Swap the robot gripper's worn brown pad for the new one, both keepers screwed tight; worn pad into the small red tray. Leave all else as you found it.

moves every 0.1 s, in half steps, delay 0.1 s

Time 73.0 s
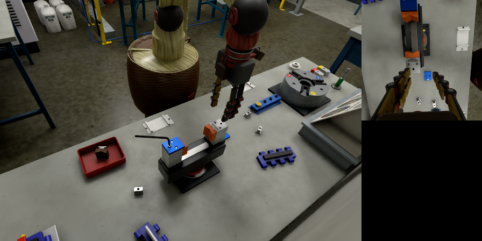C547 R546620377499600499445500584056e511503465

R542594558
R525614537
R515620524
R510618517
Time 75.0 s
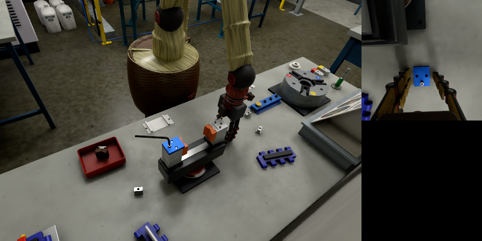C547 R556670391500600500446500584056e525519448

hold
hold
hold
hold
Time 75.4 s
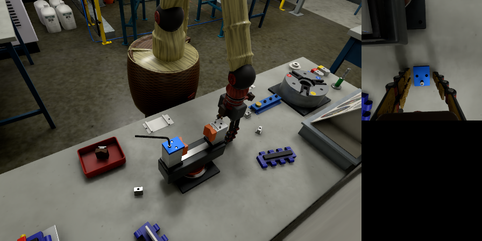C547 R557670391500600500446500584056e525519448

hold
hold
hold
hold
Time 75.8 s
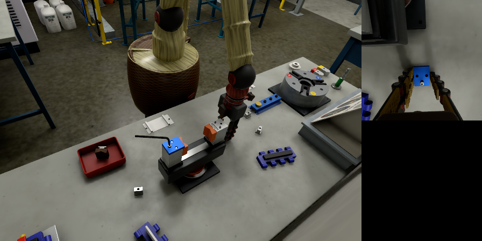C547 R557670391500600500446500584040e525519448

hold
hold
hold
hold
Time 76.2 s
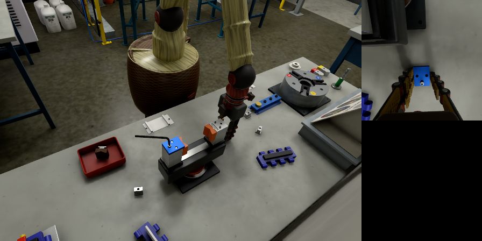C547 R557670391500600500446500584039e525519448

R499472502
R498444499
R496408494
R492388494500500500500
